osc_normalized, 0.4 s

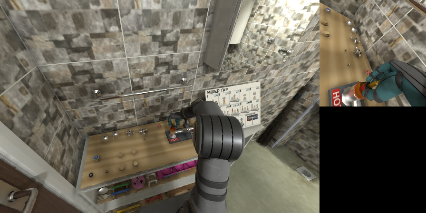R 484 -76 121, 3 2 -100, 82 57 4, 16, tips 13 25 105, 20 53 106, 6 55 105. Camera 22 135 668, 75 -21 -63, -27 -96 0

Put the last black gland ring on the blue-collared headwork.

[-0.001, 0.001, 0.172, -0.001, -0.001, 0.014, 0.32, 0.000, -0.028, 0.000, 0.000, 0.029, 0.000, 0.001, 0.016, 0.000]
